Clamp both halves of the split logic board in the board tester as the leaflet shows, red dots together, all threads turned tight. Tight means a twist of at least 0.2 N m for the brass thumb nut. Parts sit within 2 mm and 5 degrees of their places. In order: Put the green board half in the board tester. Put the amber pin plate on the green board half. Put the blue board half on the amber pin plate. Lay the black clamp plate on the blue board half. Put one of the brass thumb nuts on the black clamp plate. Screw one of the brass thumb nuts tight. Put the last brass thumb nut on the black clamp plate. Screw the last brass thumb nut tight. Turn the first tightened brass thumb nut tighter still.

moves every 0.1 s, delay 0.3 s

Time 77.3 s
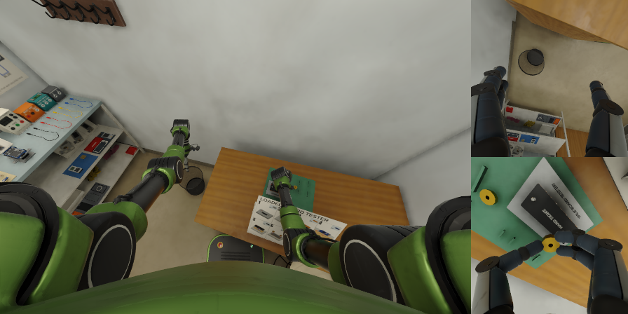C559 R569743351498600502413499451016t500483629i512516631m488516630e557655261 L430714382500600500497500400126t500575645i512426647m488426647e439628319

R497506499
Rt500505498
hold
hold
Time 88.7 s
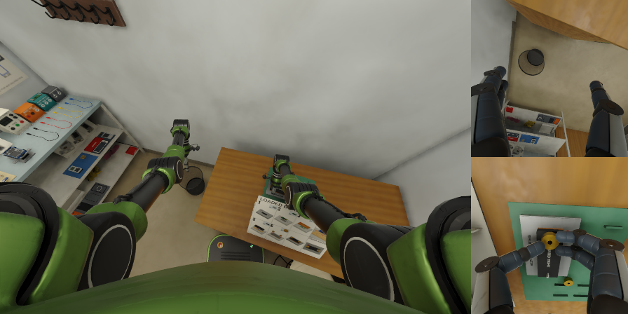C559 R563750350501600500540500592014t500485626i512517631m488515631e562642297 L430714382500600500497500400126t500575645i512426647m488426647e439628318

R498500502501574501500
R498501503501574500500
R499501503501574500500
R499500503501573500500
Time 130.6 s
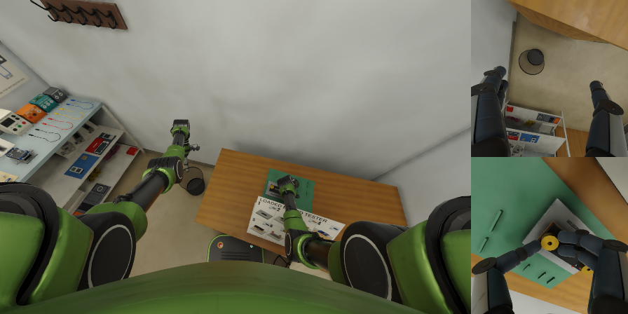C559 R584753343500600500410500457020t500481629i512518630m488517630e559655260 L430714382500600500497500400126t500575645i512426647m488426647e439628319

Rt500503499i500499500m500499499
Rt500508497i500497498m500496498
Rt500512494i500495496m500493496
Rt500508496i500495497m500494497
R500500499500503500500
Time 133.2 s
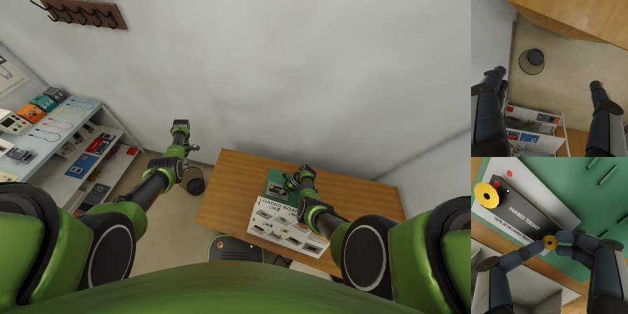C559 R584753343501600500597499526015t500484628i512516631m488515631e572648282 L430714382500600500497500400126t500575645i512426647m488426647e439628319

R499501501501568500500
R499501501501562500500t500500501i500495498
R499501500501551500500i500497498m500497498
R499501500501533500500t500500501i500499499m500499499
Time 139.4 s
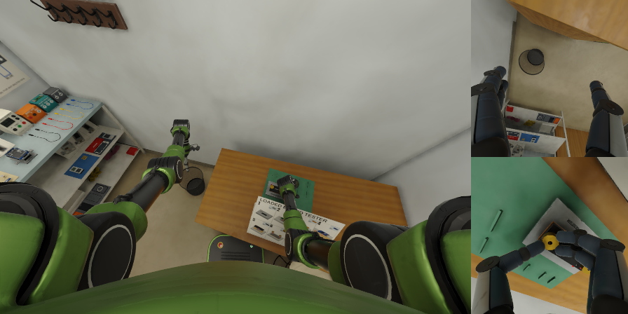C559 R585753343499600501408500461014t500485627i512517631m488515631e559655261 L430714382500600500497500400126t500575645i512426647m488426647e439628319

R500501498500567501500i500495497
R500501498499569501500t500504499i500494497m500495497
R500501498499570501500
R500501498498569501500
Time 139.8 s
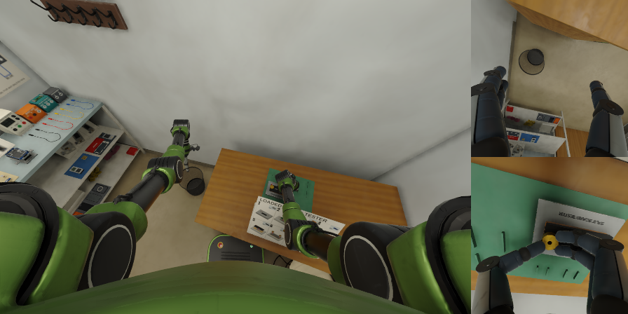C559 R585753343499600502402499522013t500486627i512517631m488514631e560652272 L430714382500600500497500400126t500575645i512426647m488426647e439628319

R499501498499569501500t500506498i500493496m500494496
R499501498499569502500
R498501498499570502500t500507498i500492496m500493497
R498500498499570502500
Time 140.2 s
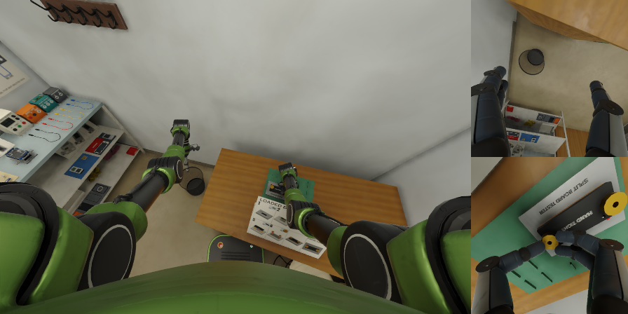C559 R585753343500600502449499586013t500486626i512517631m488514631e564647288 L430714382500600500497500400126t500575645i512426647m488426647e439628319

R498500498499570502500t500508497i500491495m500492496
R498501499500569501500
R497501499500569501500
R497501499500569501500
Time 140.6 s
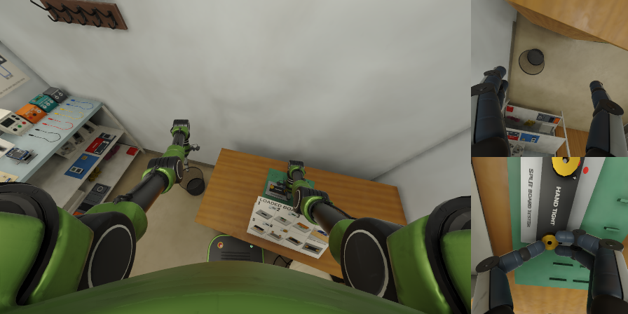C559 R584753343500600501528499596013t500486627i512517631m488514631e570643294 L430714382500600500497500400126t500575645i512426647m488426647e439628319

R497501500501570502500
R497501500501570502500
R498501501501570501500
R498501501500570501500
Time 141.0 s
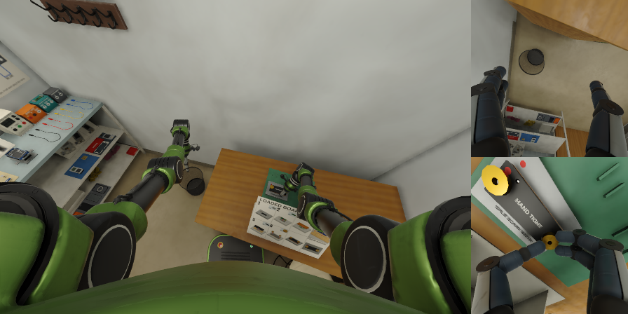C559 R584753343500600500589499545013t500486627i512517631m488515631e572647286 L430714382500600500497500400126t500575645i512426647m488426647e439628319

R498501501500570501500
R499500501501568501500
R499500501501562501500
R499500501501551501500t500505498i500492496m500493496
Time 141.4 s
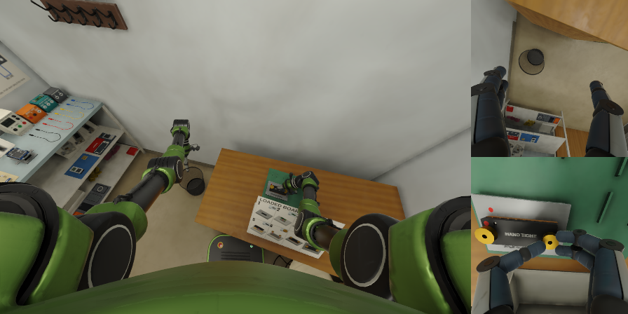C559 R584753343500600500594500465013t500486627i512517631m488515631e568652271 L430714382500600500497500400126t500575645i512426647m488426647e439628319

R499500501501533500500t500502499i500497499m500497499
R499501501501517500500t500499500i500501500m500501500
Rt500498500i500502500m500502500
Rt500496500i500504500m500504500
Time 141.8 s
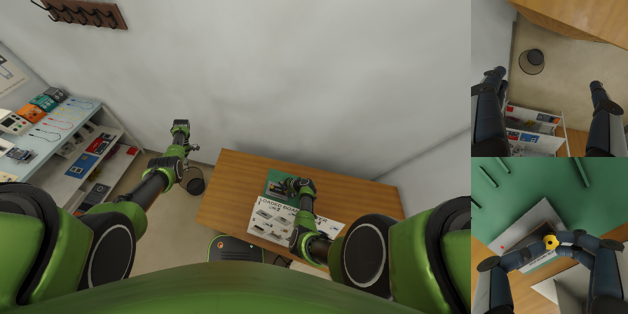C559 R584753343499600500555501417013t500487627i512517631m488515631e562655260 L430714382500600500497500400126t500575645i512426647m488426647e439627319

Rt500495500i500504500m500504500
Rt500493502i500505500m500507500
Ri500503499m500504499
Rt500496502i500500499
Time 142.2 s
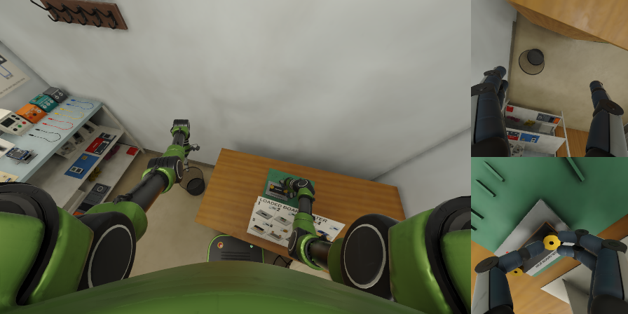C559 R584754343499600501551501414020t500483626i512521631m488519631e562655259 L430714382500600500497500400126t500575645i512426647m488426647e439628319

hold
R500499499t500498501
R500497499500499500500
R500495499500495500500
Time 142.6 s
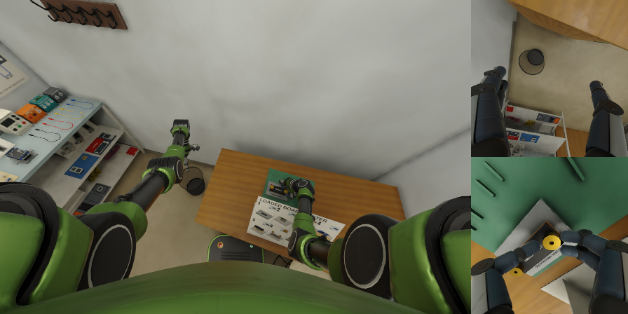C559 R584754343499600501551501414028t500478629i512523631m488523630e562655259 L430714382500600500497500400126t500575645i512426647m488426647e439628319

R500493499500483500500
R500493499500469499500
R500494499501452499500
R500496498500441499500
R501497499500434500500
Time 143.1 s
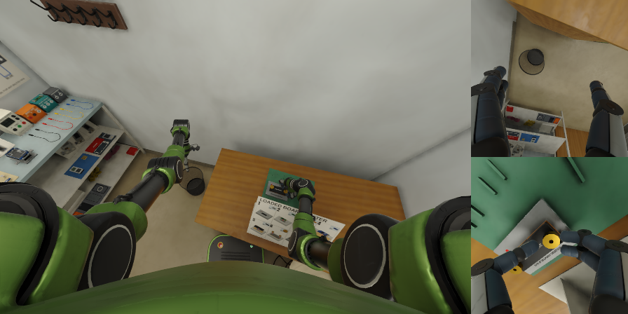C559 R584752343499600501560501420029t500476629i512523631m488523630e563654261 L430714382500600500497500400126t500575645i512426647m488426647e439628319

R501498499500432500500
R500498499500432500500
R500499498499432500500
R500498498499431499500
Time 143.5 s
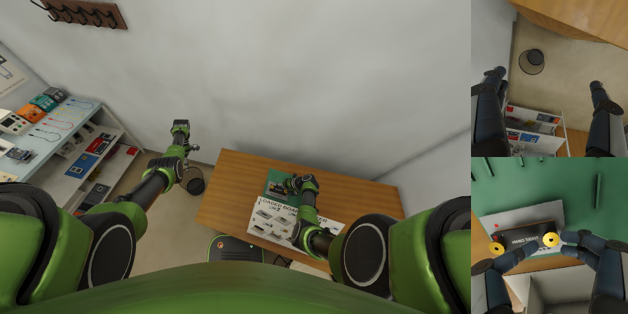C559 R584751343501600502597500476029t500476629i512523631m488523630e568652272 L430714382500600500497500400126t500575645i512426647m488426647e439628319

R500498498499431499500
R500498498499431499500
R500499498499431499500
R500499498499431499500
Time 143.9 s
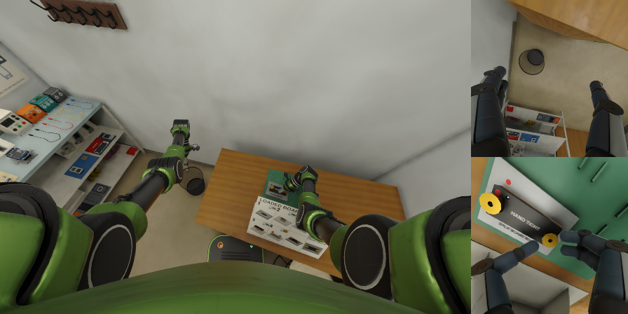C559 R584751343500600502584499554029t500476629i512523631m488523630e571647285 L430714382500600500497500400126t500575645i512426647m488426647e439628318

R500499499500431499500
R500499498500432498500
R500499499500432498500
R501499499500432498500
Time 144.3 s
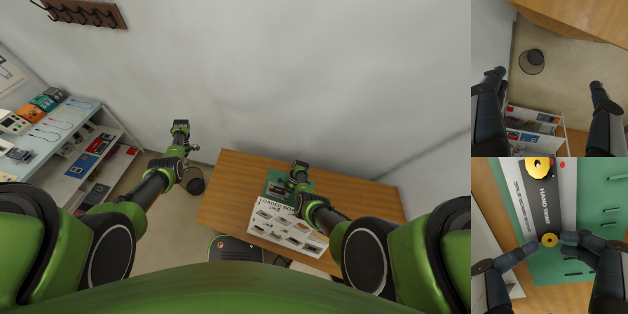C559 R584751342499600502518498598029t500476629i512523631m488523630e568645290 L430714382500600500497500400126t500575645i512426647m488426647e439628318

R500499499500431499500
R500499499500431499500
R500499500501431499500
R500499500501432499500
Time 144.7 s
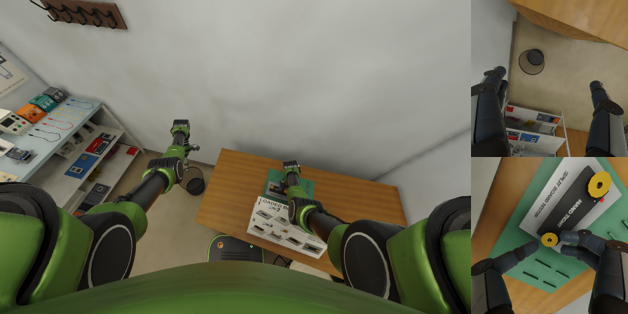C559 R585751343499600501441499581029t500476629i512523631m488523630e562649282 L430714382500600500497500400126t500575645i512426647m488426647e439628318

R500500500502433499500
R500501499502440499500
R500502499502449499500
R500502500502468499500
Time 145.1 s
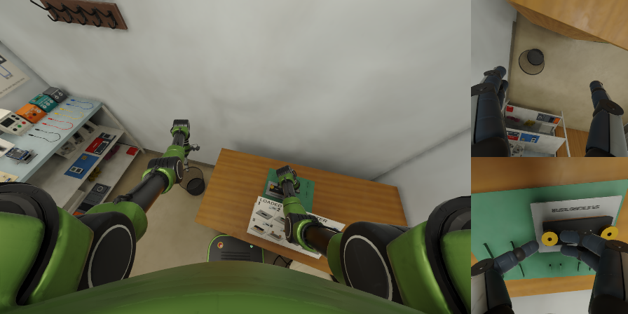C559 R585751343499600500401499513029t500476629i512523631m488523630e559653268 L430714382500600500497500400126t500575645i512426647m488426647e439628318

R499501500502484500500
hold
hold
R500500499
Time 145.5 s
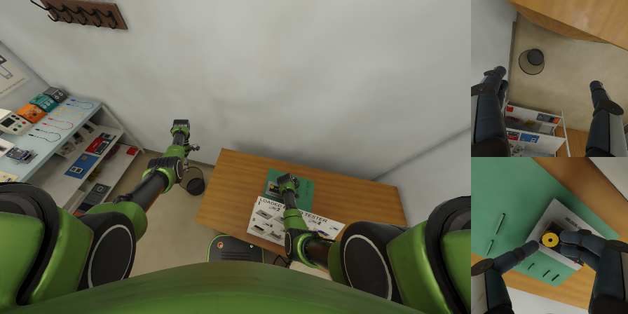C559 R585752343500600500409500459029t500476629i512523631m488523630e558655260 L430714382500600500497500400126t500575645i512426647m488426647e439628319

hold
R501503498499500500500
R501505498t500502500i500497500m500497500
R501506499t500502499i500498499m500499500
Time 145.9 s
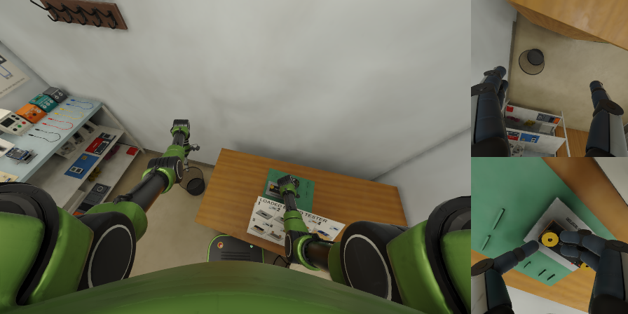C559 R584752343500600501410500457029t500476629i512523631m488523630e558655259 L430714382500600500497500400126t500575645i512426647m488426647e439628319

R500504500t500503500i500497500m500497500
Rt500504500i500495500m500496500
Rt500504501
R500500499t500504500i500495500m500496500
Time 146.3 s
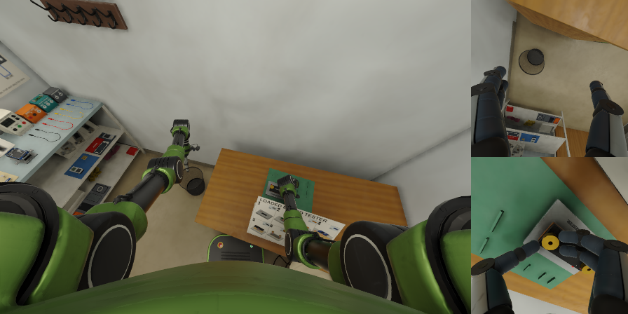C559 R585754343500600500410500457026t500478629i512521630m488521630e559655261 L430714382500600500497500400126t500575645i512426647m488426647e439628319

Rt500505500i500501500m500496500
Rt500499500i500501500m500496501
Rt500499500m500496501
Rt500503498i500497499m500498499
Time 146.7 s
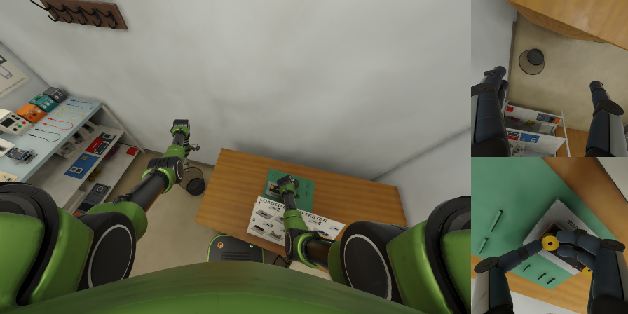C559 R585754343500600500410500457018t500483630i512518631m488516630e559655261 L430714382500600500497500400126t500575645i512426647m488426647e439628319

Rt500509496i500493498m500496497
Rt500512493i500491496m500493495
R500499499500503500500t500510495i500492497
R500500498500515500500t500508496
R500500498500530500500i500491496m500492495
R501501498499548500500t500507497m500493496
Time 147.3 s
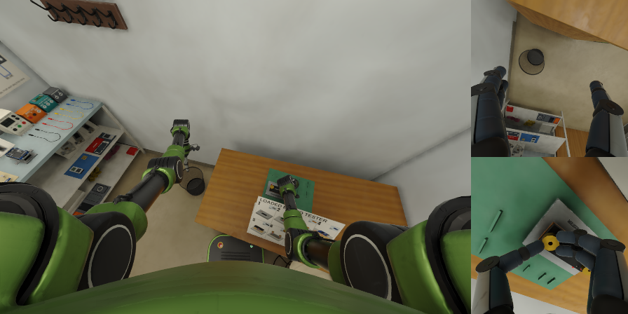C559 R585754343500600500410500457014t500486627i512518631m488516631e559655261 L430714382500600500497500400126t500575645i512426647m488426647e439628319

R500501497499560500500
R500501497499567500500i500491495
R500501497499569500500
R500501497499569500500
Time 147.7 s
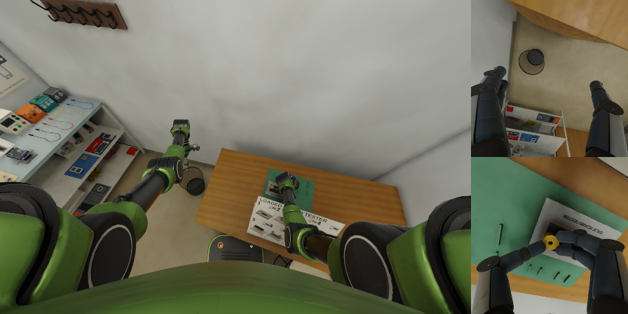C559 R585754343500600500400500503013t500486627i512518631m488516631e559653270 L430714382500600500497500400126t500575645i512426647m488426647e439628319

R499501497499569500500
R499501497499569501500
R499501498500569501500
R499500498500570501500
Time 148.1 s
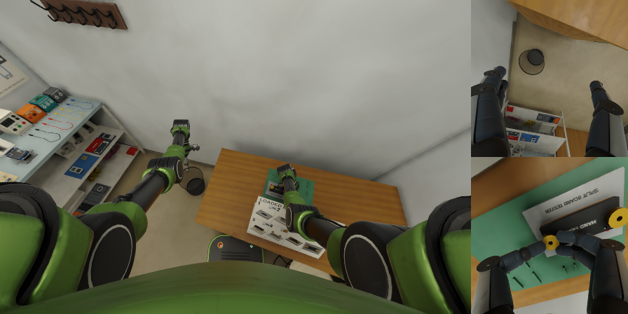C559 R585754343500600501433500574013t500486626i512518631m488516631e563648285 L430714382500600500497500400126t500575645i512426647m488426647e439628319

R498500498499570501500
R498500499499570501500
R498500499500569501500
R498500499500569500500
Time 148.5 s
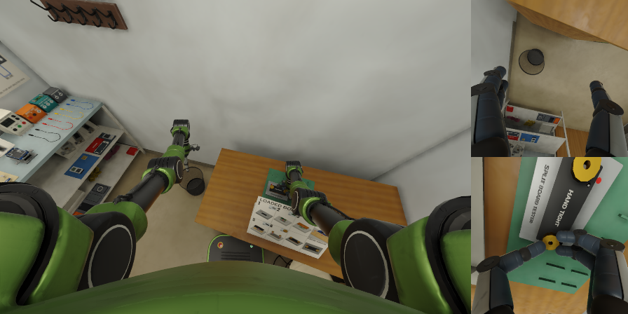C559 R585754342500600501508499600013t500486626i512518631m488516631e569642295 L430714382500600500497500400126t500575645i512426647m488426647e439628319

R499500500501570500500
R499500500500570501500
R499500500501570501500
R499500501501570501500
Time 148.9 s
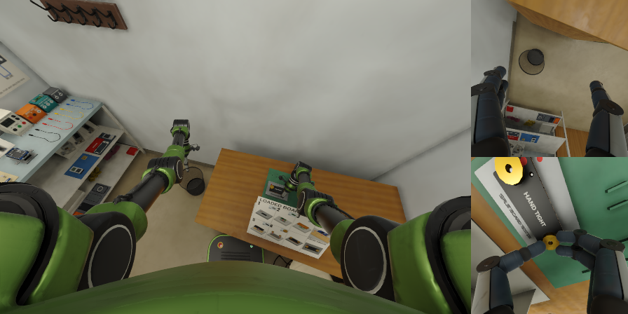C559 R584754342501600500578500562013t500486626i512518631m488516631e573645289 L430714382500600500497500400126t500575645i512426647m488426647e439628318

R499500501501570500500
R500500501501570500500
R500500501501568500500
R500500500501562500500
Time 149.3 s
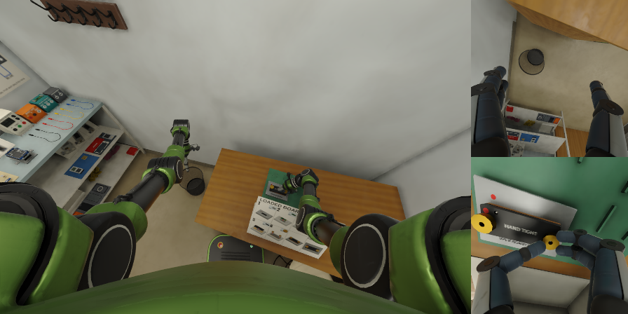C559 R584754343500600499599500485013t500486626i512518631m488516631e570651275 L430714382500600500497500400126t500575645i512426647m488426647e439628319

R500500500501552500500t500505498i500493496m500494497
R500500500501533500500t500502499i500497499m500498499
R500500500501517500500t500499500i500501500m500501500
Rt500498500i500502500m500502500
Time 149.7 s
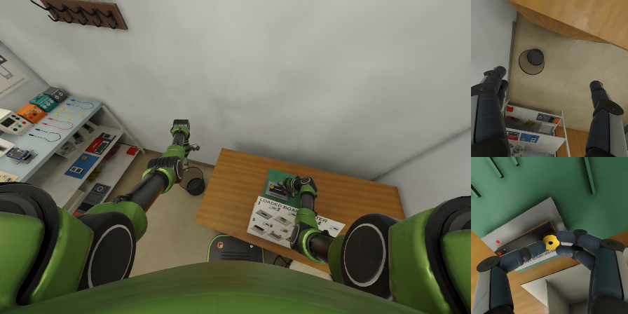C559 R584754343499600500563500422013t500486626i512518631m488516631e563654262 L430714382500600500497500400126t500575645i512426647m488426647e439628319

R501501499500501499500t500496500i500504500m500504500
Rt500495501i500505500m500505500
R500500499t500492503m500505500
Rt500492503i500501499
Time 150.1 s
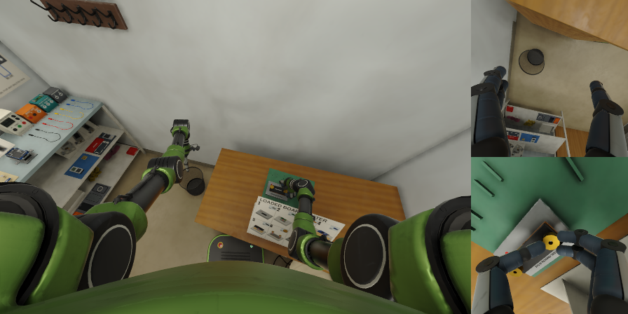C559 R584754343499600500551501414017t500485626i512520631m488518631e562655260 L430714382500600500497500400126t500575645i512426647m488426647e439628319

Rt500495502
hold
hold
R500497499500499500500
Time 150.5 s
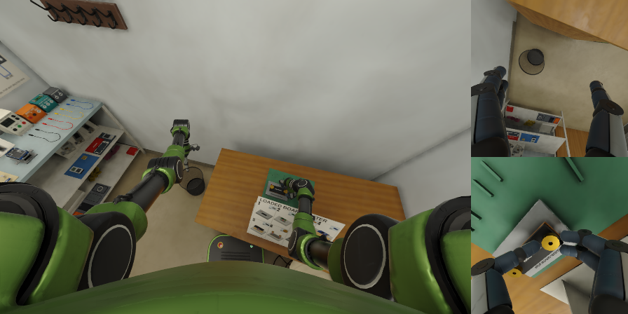C559 R584754343500600500551500414029t500476629i512523631m488522631e562655260 L430714382500600500497500400126t500575645i512426647m488426647e439628319

R500495499500496500500
R500493499500484500500
R500493499500469500500
R500494499500452500500
R500496499500441500500
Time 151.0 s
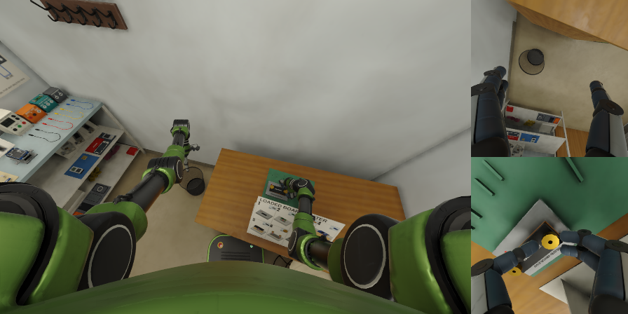C559 R584753343500600500556500417029t500476629i512523631m488522631e562655259 L430714382500600500497500400126t500575645i512426647m488426647e439628319

R501497499500434501500
R500498499500432501500
R500498498499431501500
R500498498499431500500
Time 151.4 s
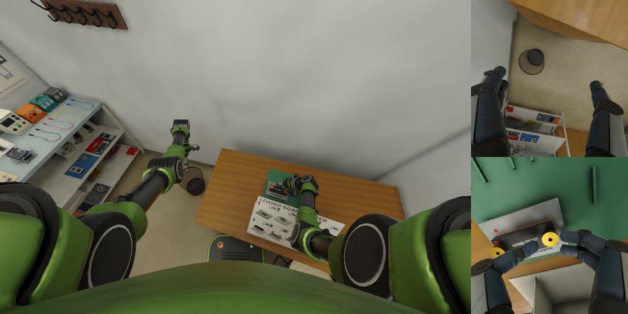C559 R584751343501600500594499466029t500476629i512523631m488522631e567653269 L430714382500600500497500400126t500575645i512426647m488426647e439628319

R500498498499431500500
R500499498499431500500
R500499498499431500500
R500498499499431500500
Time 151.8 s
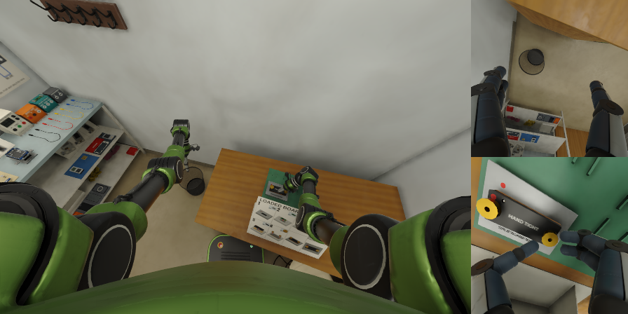C559 R584751342500600501589499545029t500476629i512523631m488522631e571648283 L430714382500600500497500400126t500575645i512426647m488426647e439628318

R500498499499432500500
R500499499499432499500
R500499499500432499500
R500499499500431499500
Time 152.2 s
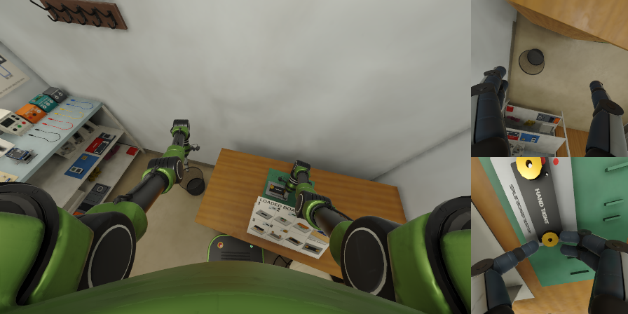C559 R584751342499600501528499596029t500476629i512523631m488522631e570644291 L430714382500600500497500400126t500575645i512426647m488426647e439628318

R500499499500431499500
R501499499500431499500
R500499499501432499500
R500499499501432500500
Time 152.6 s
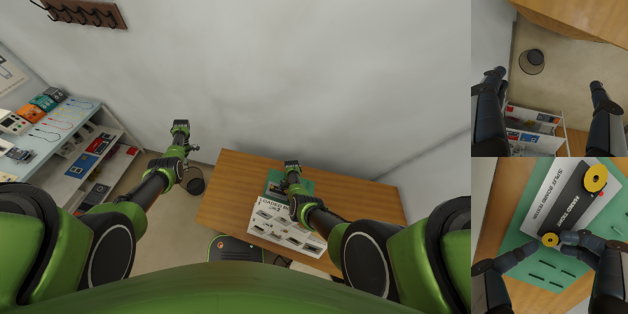C559 R585751342499600500450499586029t500476629i512523631m488523631e564647286 L430714382500600500497500400126t500575645i512426647m488426647e439628318

R500499500501432500500
R500500500501433499500
R500501500501439499500
R500502499502449499500
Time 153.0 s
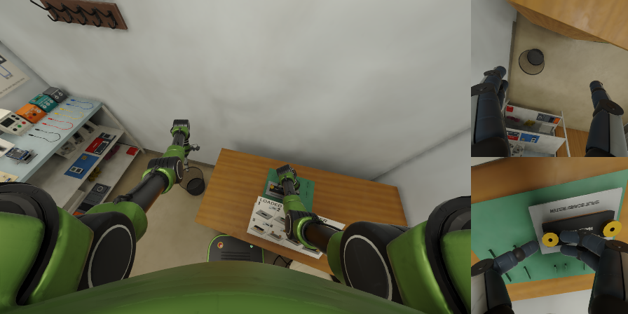C559 R585751343499600499403499523029t500476629i512523631m488523631e560652272 L430714382500600500497500400126t500575645i512426647m488426647e439628318

R500502500502467500500
hold
hold
hold
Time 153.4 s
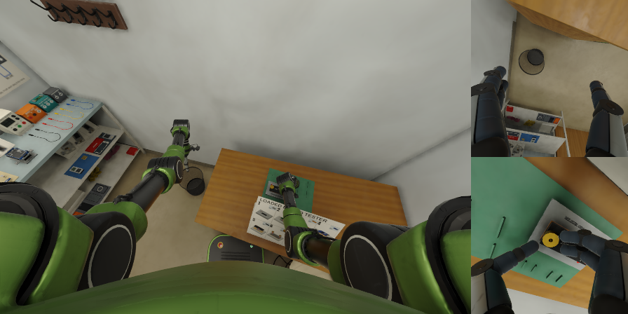C559 R585752343500600499408500461029t500476629i512523631m488523631e559655261 L430714382500600500497500400126t500575645i512426647m488426647e439628319

hold
R499502499
R499504499t500503500i500497500m500498499
R499505499t500502500i500498500
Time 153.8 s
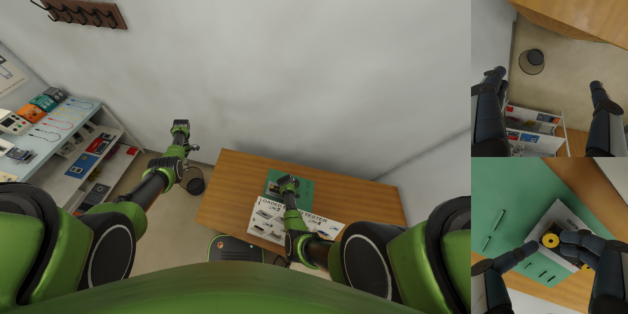C559 R585752343500600500410500457029t500476629i512523631m488523631e559655260 L430714382500600500497500400126t500575645i512426647m488426647e439628319

R500504499t500502501i500497500m500496500
Rt500504500i500495500m500495500
Rt500505500i500495500m500495500
R500500499t500505500i500495500m500495500
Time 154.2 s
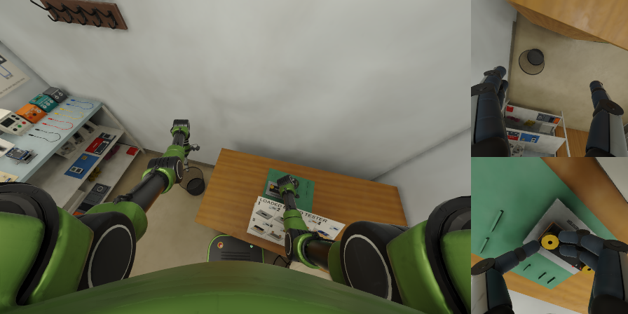C559 R585754343500600500410500457025t500478629i512520631m488520630e559655261 L430714382500600500497500400126t500575645i512426647m488426647e439628319

Rt500499500i500500499m500495500
Rt500501500i500499500m500499500
Rt500505497i500496498m500498498
Rt500510495i500493497m500495497
R500500499500502500500
